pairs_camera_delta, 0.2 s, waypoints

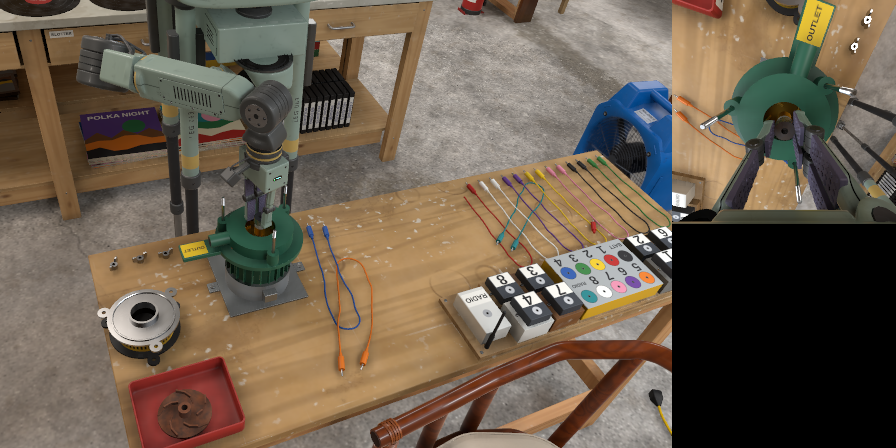R -145 -19 1174, -12 72 69, -65 -58 49, 23. Base. Camera 998, 13 -72 -69

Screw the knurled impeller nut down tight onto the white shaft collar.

position x=-1 y=+0 z=+0 rotation rx=-3.8 ry=+21.9 rz=+21.6 grip=-9 | base forward=+0 left=+0 turn_left=+0.0
